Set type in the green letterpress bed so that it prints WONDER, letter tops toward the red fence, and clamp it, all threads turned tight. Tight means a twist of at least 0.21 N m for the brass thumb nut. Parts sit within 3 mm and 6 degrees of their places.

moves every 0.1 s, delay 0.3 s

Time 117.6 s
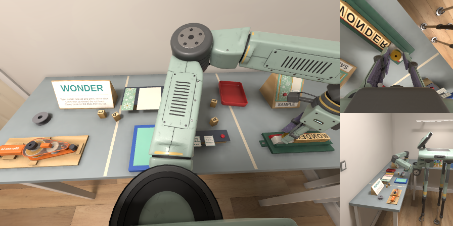C552 R600597299500600500429500430033e514541327 E497552

R500500500500503500490
R500500500500517500500
R500500500500533500500e503514505
R499500500500546501500
R499500500500555500494
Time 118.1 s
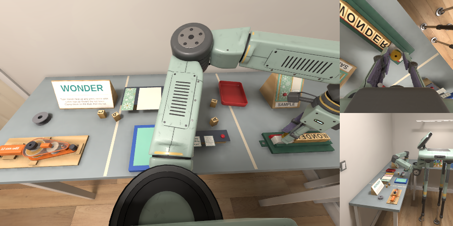C552 R600597299500600500428500431032e514541327 E497552

R499500500500559500500
R499500501500559500500
R499500501500559501500
R500500501500559500506e501504501
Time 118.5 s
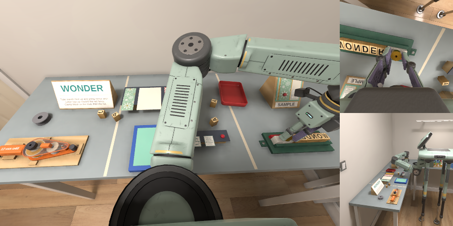C552 R600597299500600500401500488026e516547329 E497552

R500500501500559500500
R500500501501559500500e500500500
R500500501501558500500e499496499
R500500500500559500500
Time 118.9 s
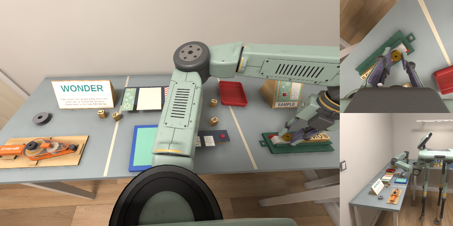C552 R600597299500600500428500570025e517552330 E497552

R500500500500559500500e500500500
R500500500500558500500e500497499
R500500500500559500500
R500500500501559500500e501497499
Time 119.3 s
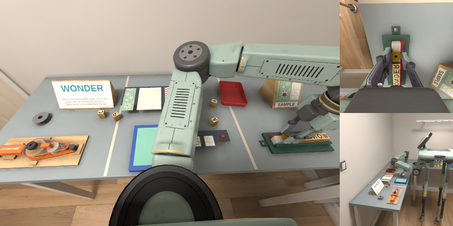C552 R601597299500600500510500600025e517553330 E497552

R500500500501559500500
R500501500500559500500e500503501
R499501500500559500500e499499500
R499501499500560500500
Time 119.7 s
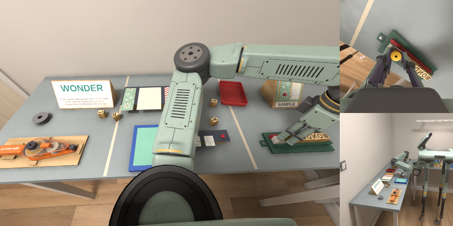C552 R601597299500600500576500565025e517552330 E497552

R499501499500560500500e499496499
R499501500500559501500
R499501500500558501500e502506501
R499501500500557500500e499496499
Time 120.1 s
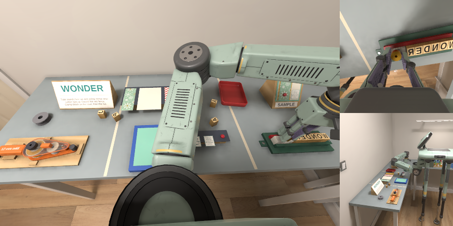C552 R601598299501600500596499471025e517553330 E497552

R499501500500551500500
R499500500500539500510
R499500500500506501508
R499500500500472501500
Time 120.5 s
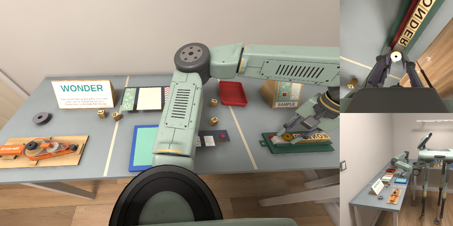C552 R601597299500600500540499408025e517552330 E497552

R500500500500453500500
R500500500500445500500e494481496
R500500499500442500500
R500500499500440500500
